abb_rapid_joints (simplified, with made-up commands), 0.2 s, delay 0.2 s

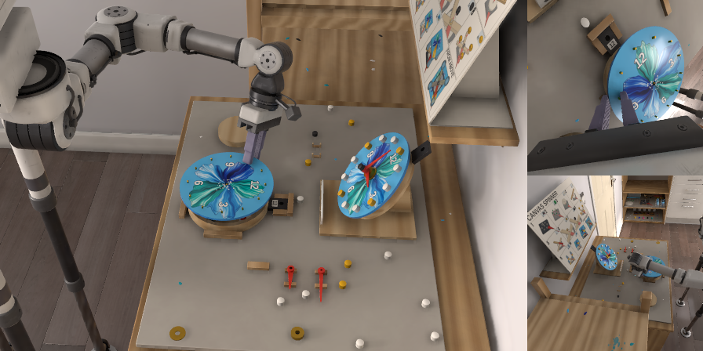R joints -83 85 91 107 70 94 6, 611 154 80, -22 -37 -90, -47 -77 44, 19. Torso joints 633. Base. Camera 658 -942 1089, -1 72 -70, 100 1 -1
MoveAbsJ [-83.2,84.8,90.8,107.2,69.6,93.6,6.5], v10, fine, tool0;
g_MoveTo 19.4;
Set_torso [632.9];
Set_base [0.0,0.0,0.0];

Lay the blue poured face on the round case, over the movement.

MoveAbsJ [-83.2,84.5,91.2,107.2,69.9,93.1,6.3], v10, fine, tool0;
g_MoveTo 0.0;
